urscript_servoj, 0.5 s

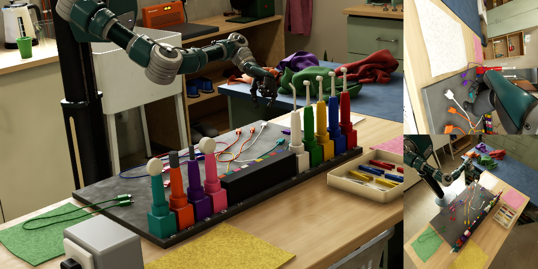R joints 57 4 -82 80 7 -100 52, 575 47 95, 10 -56 -82, 99 11 4, 14, tips 15 26 125, 15 67 125, 6 44 74, -10 40 66, -21 39 59. Torso joints 779. Base. Camera 1261 -1770 710, -42 84 -34, 90 42 -8
servoj([0.9996, 0.0743, -1.4384, 1.4038, 0.1253, -1.7437, 0.9143])
rq_move(218)
set_thumb([0.015, 0.026, 0.125])
set_index([0.015, 0.067, 0.125])
set_middle([0.006, 0.044, 0.074])
set_ring([-0.010, 0.040, 0.066])
set_little([-0.021, 0.039, 0.059])
set_torso([0.779])
set_base([0.000, 0.000, 0.0000])

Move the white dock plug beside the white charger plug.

servoj([1.0006, 0.0643, -1.4399, 1.3895, 0.1253, -1.7414, 0.9128])
set_thumb([0.015, 0.027, 0.125])
set_ring([-0.010, 0.040, 0.065])
set_base([0.020, 0.049, 0.0002])
